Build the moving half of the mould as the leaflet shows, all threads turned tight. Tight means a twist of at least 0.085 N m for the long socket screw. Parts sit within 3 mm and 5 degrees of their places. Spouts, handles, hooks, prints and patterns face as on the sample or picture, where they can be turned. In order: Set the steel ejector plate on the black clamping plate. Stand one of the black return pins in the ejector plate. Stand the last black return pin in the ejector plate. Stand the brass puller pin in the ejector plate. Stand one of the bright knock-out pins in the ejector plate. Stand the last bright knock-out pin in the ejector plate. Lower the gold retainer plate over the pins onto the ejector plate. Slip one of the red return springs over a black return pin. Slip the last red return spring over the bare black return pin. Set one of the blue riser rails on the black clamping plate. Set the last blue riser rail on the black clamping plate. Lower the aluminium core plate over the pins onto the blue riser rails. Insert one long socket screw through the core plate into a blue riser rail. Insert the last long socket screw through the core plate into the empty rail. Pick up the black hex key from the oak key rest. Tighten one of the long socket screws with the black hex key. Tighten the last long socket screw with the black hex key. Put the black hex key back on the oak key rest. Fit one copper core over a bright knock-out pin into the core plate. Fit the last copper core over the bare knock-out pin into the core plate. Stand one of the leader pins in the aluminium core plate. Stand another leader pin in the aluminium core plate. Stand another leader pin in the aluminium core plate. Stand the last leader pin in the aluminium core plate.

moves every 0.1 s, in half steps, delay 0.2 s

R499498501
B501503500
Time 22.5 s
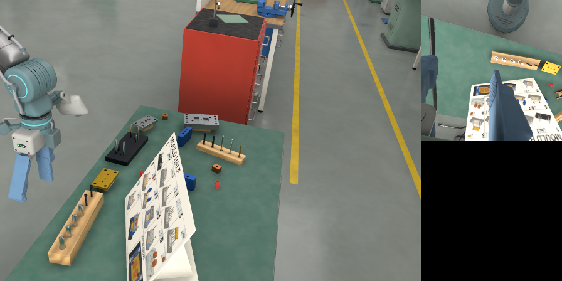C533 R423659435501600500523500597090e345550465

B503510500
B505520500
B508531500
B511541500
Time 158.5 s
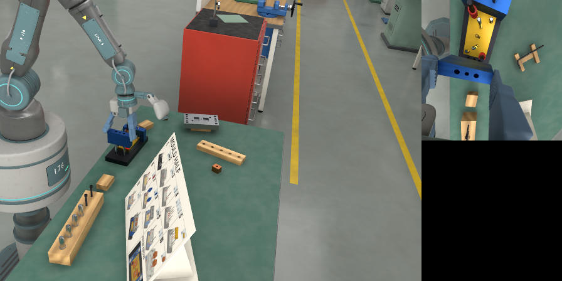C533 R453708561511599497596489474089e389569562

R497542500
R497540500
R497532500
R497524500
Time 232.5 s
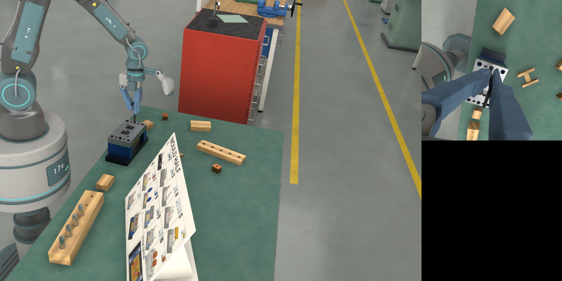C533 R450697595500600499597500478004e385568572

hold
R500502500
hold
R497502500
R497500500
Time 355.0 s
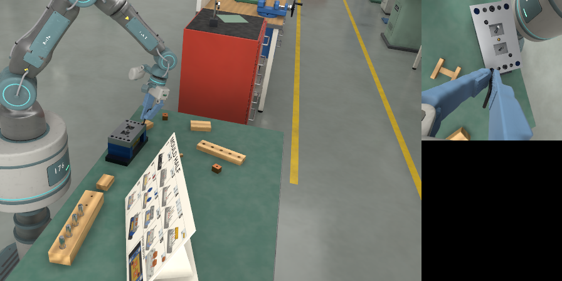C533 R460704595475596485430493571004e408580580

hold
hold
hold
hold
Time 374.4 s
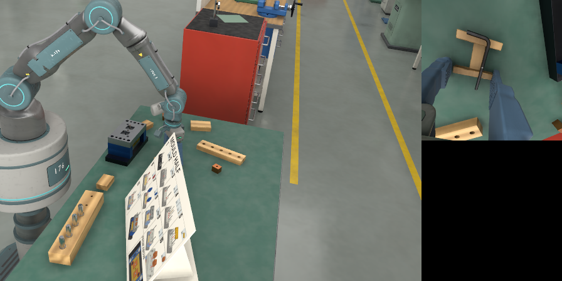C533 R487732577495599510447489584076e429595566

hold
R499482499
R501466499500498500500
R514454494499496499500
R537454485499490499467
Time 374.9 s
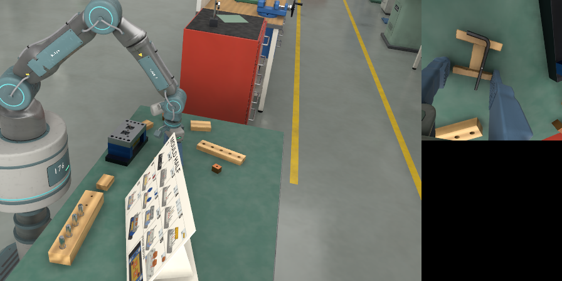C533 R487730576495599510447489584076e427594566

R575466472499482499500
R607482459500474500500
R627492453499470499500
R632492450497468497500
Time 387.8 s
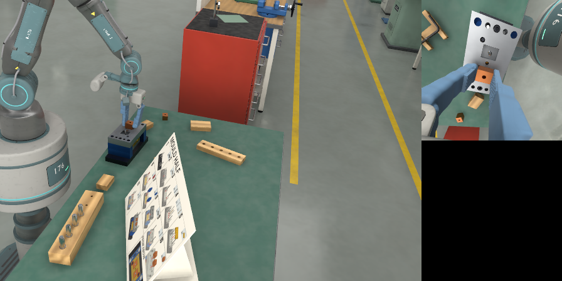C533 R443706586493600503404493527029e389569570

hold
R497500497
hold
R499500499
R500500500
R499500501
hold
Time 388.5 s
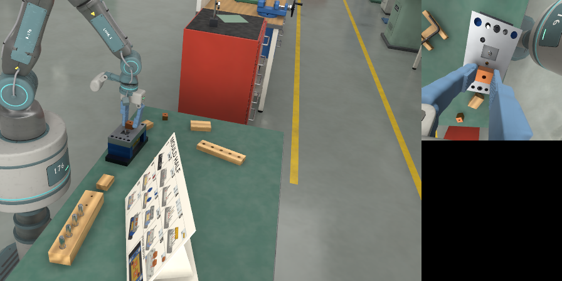C533 R443706586493600502404493527029e389569570

R496500501
R494498500
R493498499
hold
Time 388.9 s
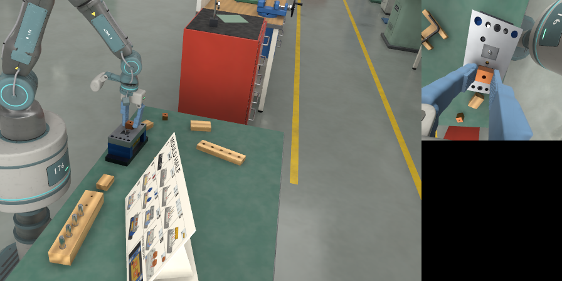C533 R444706586494600503404493527029e389569570

R493500496
R496500496
R499500496
R500500497
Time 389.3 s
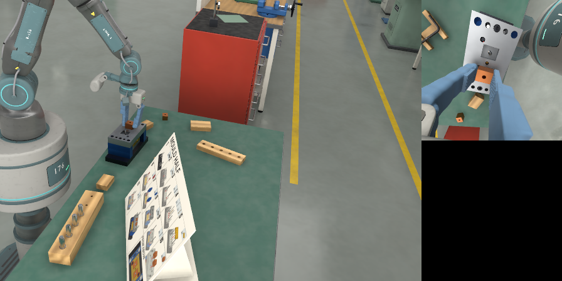C533 R443706586494600503404493527029e389569570

R501500499
R500500500
R497498500
hold
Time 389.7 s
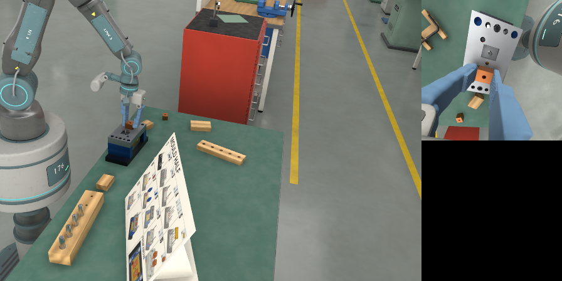C533 R444706586493600503404493527029e389570570

hold
R496500499
R496502499
R496504499
R496508499
R496510499
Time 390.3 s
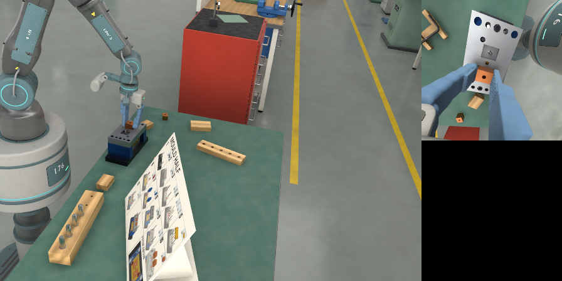C533 R444707586494600503404493527029e389569570

R499498499500500500500
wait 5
R497502497
R497508497
R497512497
R497516497
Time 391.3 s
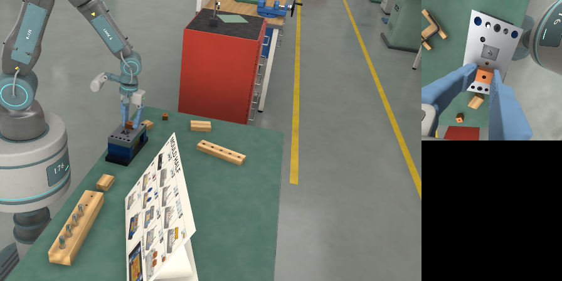C533 R444707586494600503404493527029e389570570

R497520497
R497524497
R497526497
R497530497
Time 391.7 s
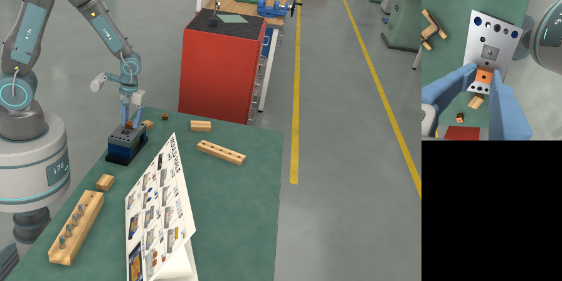C533 R444707586494600503404494527029e390570570

hold
hold
hold
R499528499
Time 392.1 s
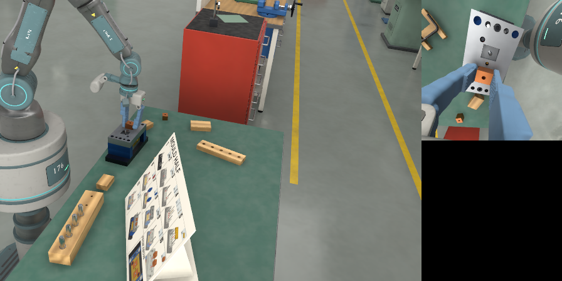C533 R443707586494600503404493527030e390570570

R499530499
R499532499
R499532499
R499530499
hold
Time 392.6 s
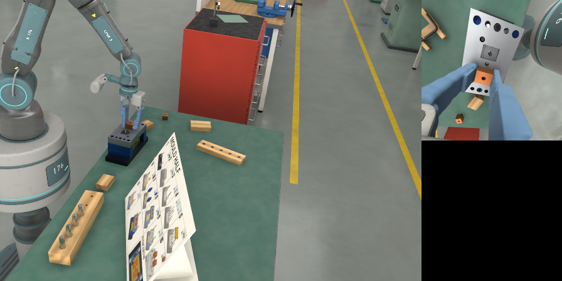C533 R443708586494600503404493527030e391570570

hold
R500498500
hold
hold
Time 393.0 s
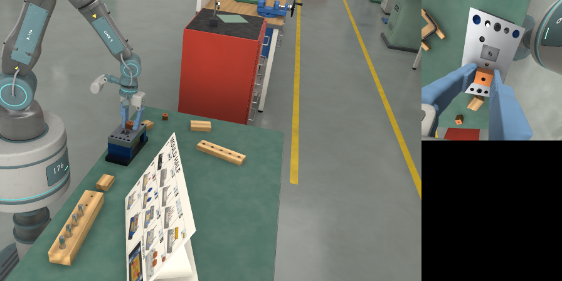C533 R443709586494600503404493527029e391570570

hold
R497496500500500500500
hold
hold
hold
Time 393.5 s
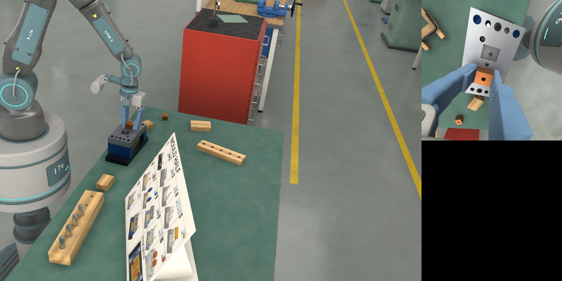C533 R444709586493600503404493527029e391570570

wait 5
R497498500500500500510
R497498500500500500507
hold
hold
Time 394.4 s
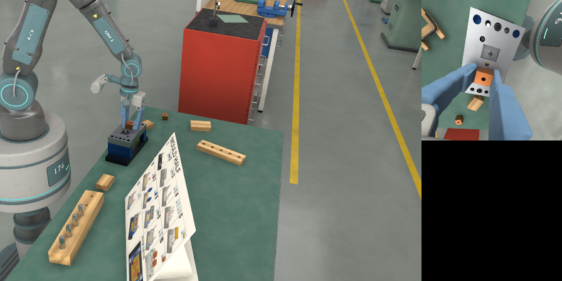C533 R443709586493600502404493527039e391570570

hold
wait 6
R499498499
R499498499500500497500
hold
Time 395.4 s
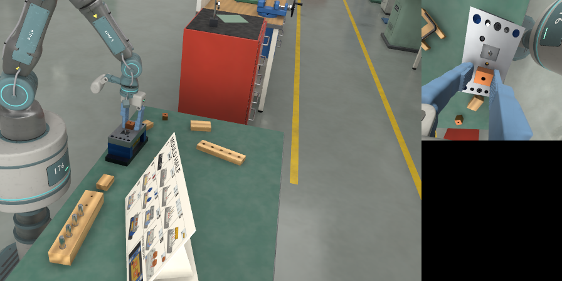C533 R443709586493600502404492527037e391570570

hold
R497502497
hold
R497482497
R501462496500500500470
R515462493499500493500
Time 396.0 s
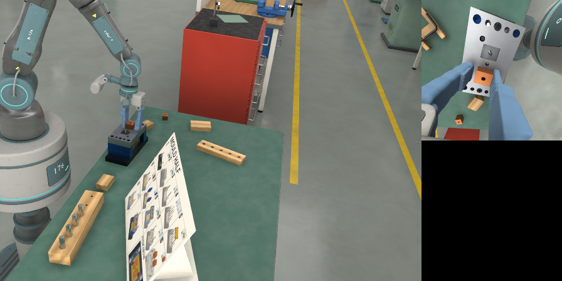C533 R443709586494600502404494527037e390570570

R528480488497500489500
R531502491497500489500
R528512491497500492500
R516514496
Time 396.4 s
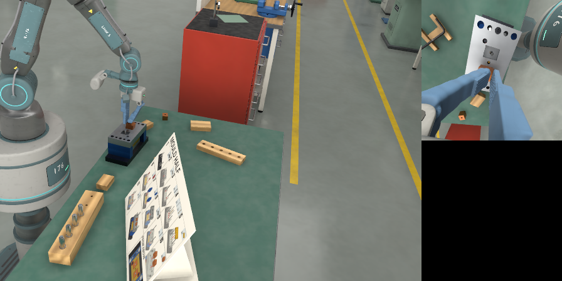C533 R446704585498600501404497527003e387569569

hold
hold
hold
R506508497
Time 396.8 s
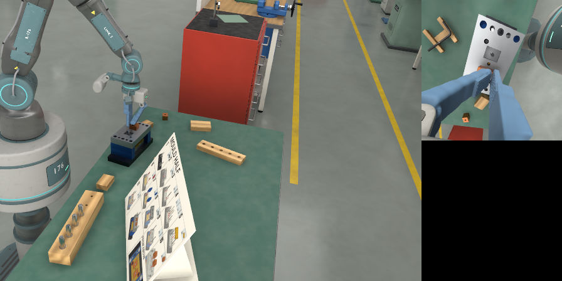C533 R448705584499600500404499527003e389569570

R506514497
R506520497
R507522499
R508524497
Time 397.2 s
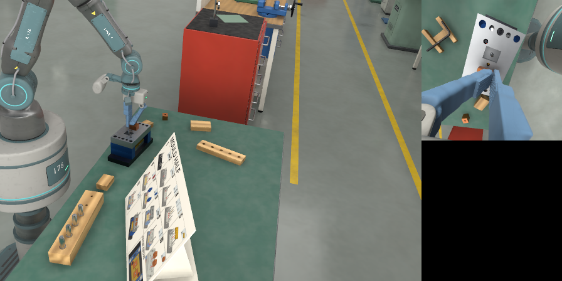C533 R447707585499600500404499528000e390570570

R507528496
R508528494500498497497
R510530493
R510532493
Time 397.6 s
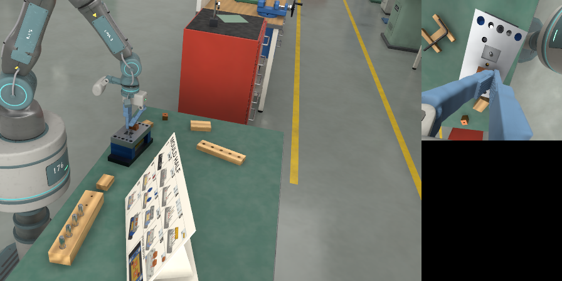C533 R447709585501600500404500528000e391570570

hold
hold
hold
hold
R506524494
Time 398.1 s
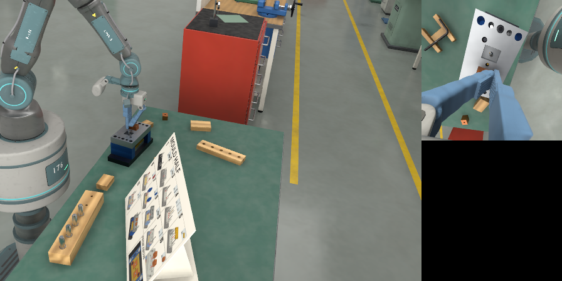C533 R447709585501600500404501528000e391570571

R503516497
R499506499
R493492499
R493474499
R493456499500500500530
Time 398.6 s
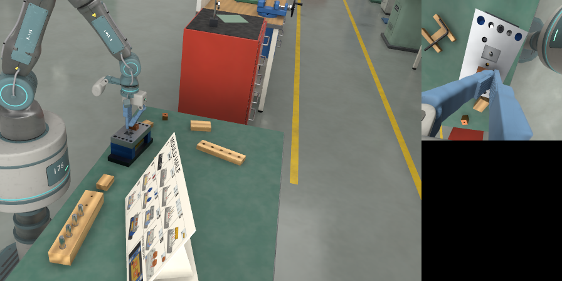C533 R447708585501600500404501527000e390570570

R494452500
R494460500
R497478500
R499492499
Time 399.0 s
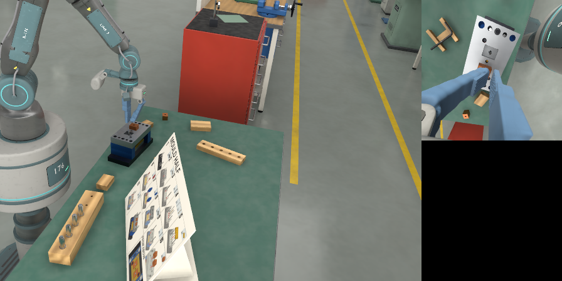C533 R446700585501600500404501527030e383567569

R499498499
hold
hold
hold
hold
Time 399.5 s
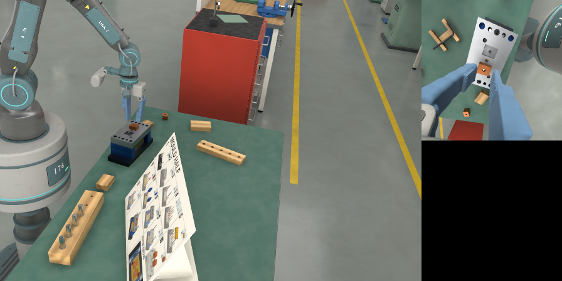C533 R446699585501600500404501527030e382567568

R510506496500500500476
R523514494
R531518491
R527518493
R514510494
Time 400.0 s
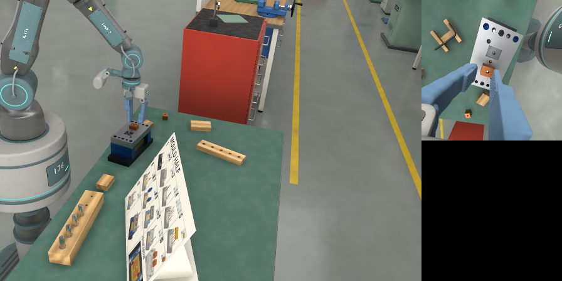C533 R450702584500600500404500527014e387569569

R503502497
hold
hold
R499498499
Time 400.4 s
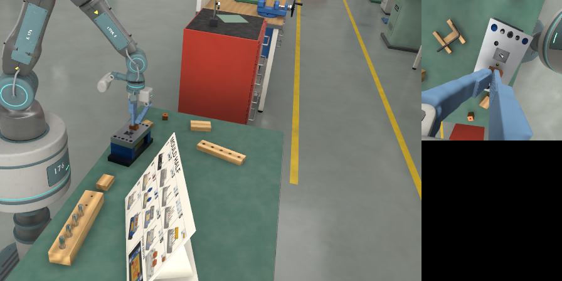C533 R452703584500600500404500527002e389570569

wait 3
R499506499
R499512499
R497518500
R496520499
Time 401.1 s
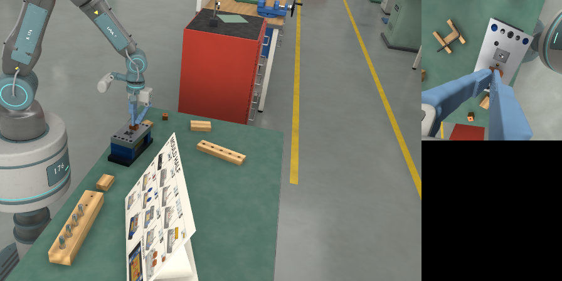C533 R453705584500600500404500527002e391570570

R494524500
R494528500
hold
hold
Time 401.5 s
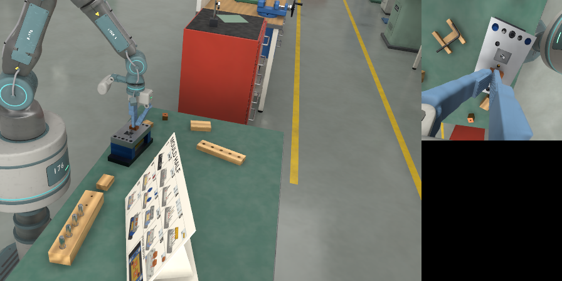C533 R453705584501600500404501527002e392570570

R494514500
R496498501
R500476514501506501500
R506460534501516501540
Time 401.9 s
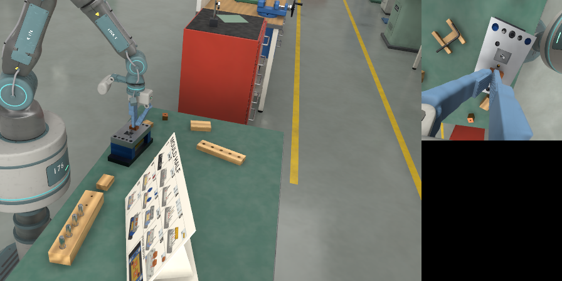C533 R453705584501600500404500527002e391570570

R518474568501532501540
R528508597500546503540
R538534621501556504537
R541542630503560503500
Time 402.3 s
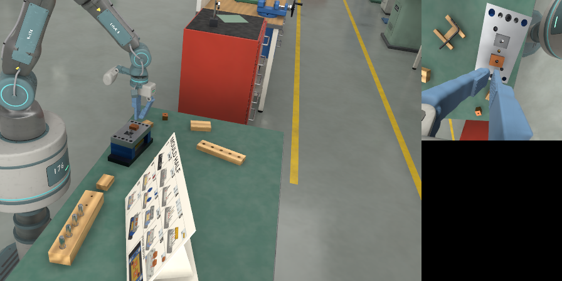C533 R456702596499600501411499546028e393572574

R540542634504562501500
R540542634506564500500
R540542634506564500500
R541542632507562501500
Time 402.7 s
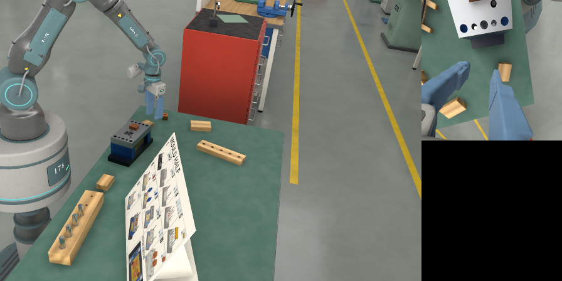C533 R465711622497600503439496579043e406581588

R540540623507558501500
R535534607507552499500
R525524578506538497500
R513512549504524499500
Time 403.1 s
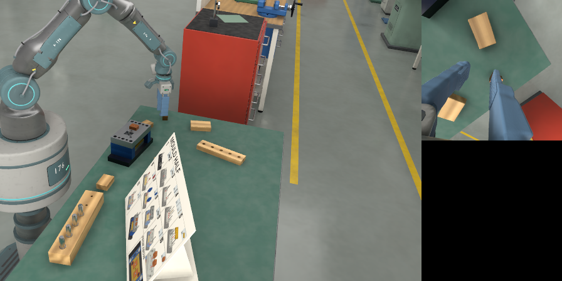C533 R473719647498600506475493597043e414593602

R506504523
hold
hold
R499496499501500499500
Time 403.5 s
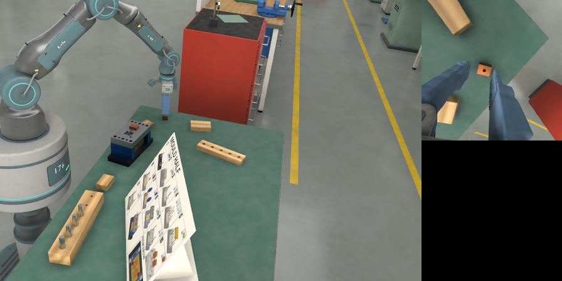C533 R475721654499600508486492599043e416597606

hold
R499502499
R499514499
R497526497
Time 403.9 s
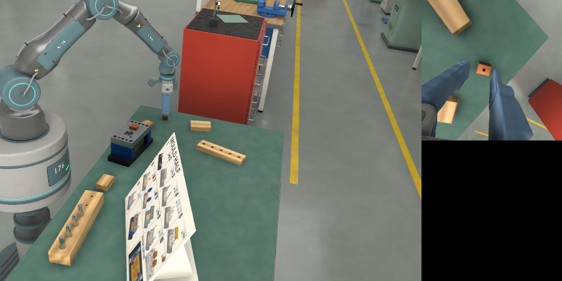C533 R475721654499600508486492599043e416597606

R499534499
R499530499
R497520500
R497506500
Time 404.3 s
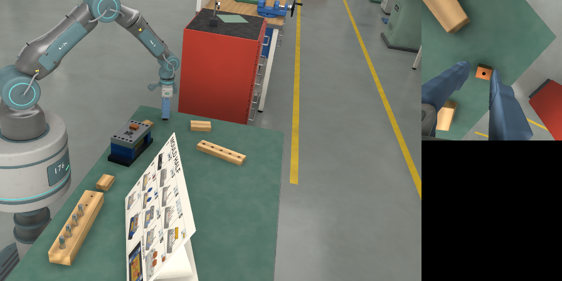C533 R475728654499600508486492599043e418600607

R496500499
hold
R499498499500500500460
R499498499500500500460
R499498499500500500460
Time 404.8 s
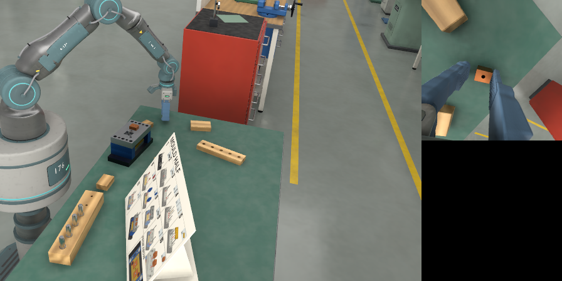C533 R475729654499600508486492599043e419601608

R497496497500500500464
hold
hold
hold
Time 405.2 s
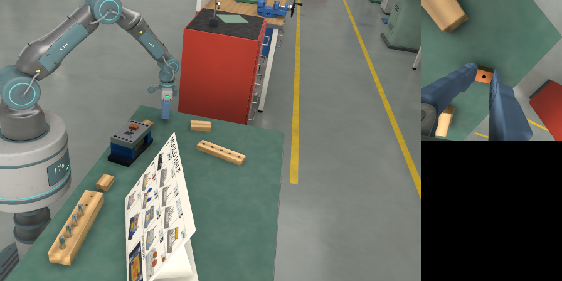C533 R475729654499600508486492599030e419601608

hold
hold
hold
R499494499
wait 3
R497482500
